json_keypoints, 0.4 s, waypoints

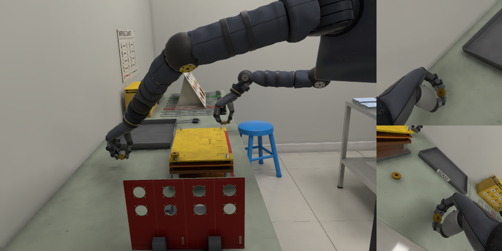R 609 -167 44, -1 0 -100, 76 66 -1, 17, tips 15 29 124, 23 61 125, 6 63 125, -11 43 56, -22 41 51. L 687 374 43, 0 0 -100, -89 -46 0, 17, tips 15 -29 124, 24 -60 126, 6 -62 125, -10 -42 56, -22 -42 51. Base. Camera -167 980 448, 63 -72 -29, -76 -65 -5
{"right": {"points": [610.0, -167.2, 164.0, 594.9, -179.6, 44.1, 623.1, -155.1, 43.8], "thumb": [15.0, 29.2, 123.9], "index": [23.4, 60.7, 124.8], "middle": [5.8, 62.5, 125.1], "ring": [-10.5, 42.7, 56.2], "little": [-21.9, 41.5, 50.8]}, "left": {"points": [686.4, 374.2, 163.2, 670.7, 365.6, 43.1, 703.2, 382.4, 43.3], "thumb": [15.0, -29.1, 124.0], "index": [24.3, -59.8, 125.5], "middle": [6.3, -61.8, 125.1], "ring": [-10.0, -42.2, 56.2], "little": [-21.7, -41.6, 51.4]}, "base": [0.0, 0.0, 0.000]}

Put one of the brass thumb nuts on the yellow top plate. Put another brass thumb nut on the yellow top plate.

{"right": {"points": [604.1, -85.4, 200.4, 594.7, -93.1, 80.4, 611.7, -77.5, 80.3], "thumb": [15.4, 39.3, 121.4], "index": [22.7, 55.9, 123.5], "middle": [5.7, 56.7, 123.0], "ring": [-10.3, 42.6, 56.3], "little": [-21.0, 40.7, 51.3]}, "left": {"points": [611.8, 356.9, 202.5, 601.2, 356.1, 82.4, 623.2, 358.1, 82.5], "thumb": [16.8, -45.6, 119.0], "index": [21.9, -51.3, 122.6], "middle": [5.7, -54.1, 122.0], "ring": [-10.4, -41.7, 56.6], "little": [-21.2, -41.1, 51.8]}, "base": [0.0, 0.0, -0.001]}
